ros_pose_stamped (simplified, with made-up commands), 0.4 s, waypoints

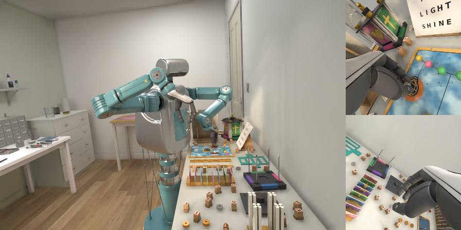R 360 -400 334, 0 0 -100, 99 17 0, 19, tips 15 30 124, 22 65 126, 4 64 125. L 292 178 39, 0 -1 -100, -16 -99 1, 7, tips 15 -36 124, 21 -58 126, 4 -58 125. Base. Camera 738 -1182 507, -48 86 -17, 88 48 -8
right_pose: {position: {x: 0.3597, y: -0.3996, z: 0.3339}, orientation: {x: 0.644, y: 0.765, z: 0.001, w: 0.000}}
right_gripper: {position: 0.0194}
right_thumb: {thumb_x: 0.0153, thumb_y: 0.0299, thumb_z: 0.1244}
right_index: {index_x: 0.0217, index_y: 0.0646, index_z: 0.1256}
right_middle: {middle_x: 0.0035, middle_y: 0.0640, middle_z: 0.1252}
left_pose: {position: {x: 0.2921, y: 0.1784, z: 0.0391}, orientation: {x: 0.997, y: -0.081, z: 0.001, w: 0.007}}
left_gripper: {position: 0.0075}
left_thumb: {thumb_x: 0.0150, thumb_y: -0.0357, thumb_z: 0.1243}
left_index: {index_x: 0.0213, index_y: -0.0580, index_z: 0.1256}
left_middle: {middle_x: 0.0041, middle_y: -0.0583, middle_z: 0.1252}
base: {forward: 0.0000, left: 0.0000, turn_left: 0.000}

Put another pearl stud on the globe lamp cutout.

right_pose: {position: {x: 0.3597, y: -0.3997, z: 0.3338}, orientation: {x: 0.641, y: 0.768, z: 0.001, w: 0.000}}
right_gripper: {position: 0.0196}
right_thumb: {thumb_x: 0.0154, thumb_y: 0.0296, thumb_z: 0.1244}
right_index: {index_x: 0.0216, index_y: 0.0647, index_z: 0.1256}
right_middle: {middle_x: 0.0036, middle_y: 0.0640, middle_z: 0.1251}
left_pose: {position: {x: 0.2924, y: 0.1780, z: 0.0338}, orientation: {x: 0.997, y: -0.079, z: 0.001, w: 0.008}}
left_gripper: {position: 0.0000}
left_thumb: {thumb_x: 0.0149, thumb_y: -0.0380, thumb_z: 0.1246}
left_index: {index_x: 0.0210, index_y: -0.0564, index_z: 0.1254}
left_middle: {middle_x: 0.0042, middle_y: -0.0576, middle_z: 0.1247}
base: {forward: 0.0001, left: 0.0001, turn_left: 0.000}
